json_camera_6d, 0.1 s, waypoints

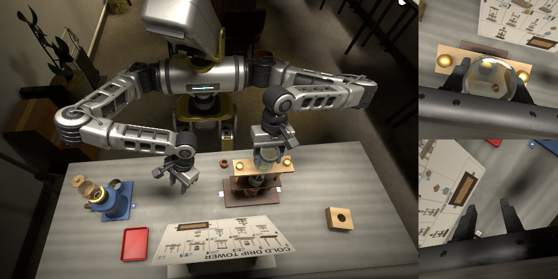R -109 164 722, -21 71 67, -76 -55 35, 40. L 181 63 647, 4 78 62, -100 8 -3, 58. Base. Camera 1705, -2 -52 -86
{"right": {"position": [-0.109, 0.164, 0.722], "rotation": [-0.614, 0.442, -0.654, -0.762, -0.547, 0.346], "gripper": 0.040}, "left": {"position": [0.181, 0.063, 0.647], "rotation": [0.069, 0.622, -0.780, -0.997, 0.077, -0.026], "gripper": 0.058}, "base": [0.000, 0.000, 0.000]}

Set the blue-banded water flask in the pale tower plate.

{"right": {"position": [-0.109, 0.163, 0.722], "rotation": [-0.619, 0.439, -0.651, -0.758, -0.550, 0.351], "gripper": 0.040}, "left": {"position": [0.181, 0.065, 0.650], "rotation": [0.069, 0.621, -0.781, -0.997, 0.077, -0.026], "gripper": 0.078}, "base": [0.000, 0.000, 0.000]}
